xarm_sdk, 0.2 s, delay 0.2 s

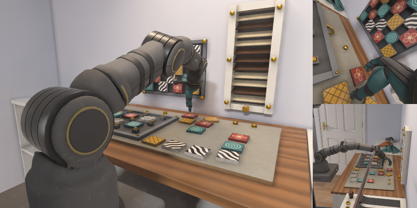R 700 91 69, 2 2 -100, 88 48 3, 66, tips 12 0 104, 18 79 106, 4 78 105. Base. Camera -114 -268 270, 82 53 -21, 54 -84 -1
arm.set_servo_cartesian([700.3, 91.2, 68.9, 178.5, -0.2, 118.6])
arm.set_gripper_position(699)
arm.move_thumb(12.3, -0.4, 104.5)
arm.move_index(17.5, 78.7, 105.7)
arm.move_middle(3.7, 78.3, 105.2)
base.move(0.0, 0.0, 0.0)

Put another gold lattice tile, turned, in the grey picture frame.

arm.set_servo_cartesian([710.3, 72.7, 67.8, 178.5, -0.1, 120.0])
arm.set_gripper_position(697)
arm.move_thumb(12.5, -1.0, 104.5)
arm.move_index(17.4, 78.6, 105.7)
arm.move_middle(3.8, 78.5, 105.2)
base.move(0.0, -0.1, 0.0)
